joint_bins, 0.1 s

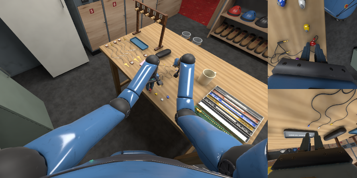R joints 10 31 84 -2 -77 10, 728 -334 63, 60 -14 -79, 32 95 8, 17. L joints -32 46 56 4 -106 51, 569 -114 15, -9 -3 -100, -30 95 0, 20. Torso joints 622. Camera 102 -1 686, 56 -1 -83, -1 -100 0

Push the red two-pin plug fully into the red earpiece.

128 128 127 128 128 128 47 128 128 127 128 128 128 90 128
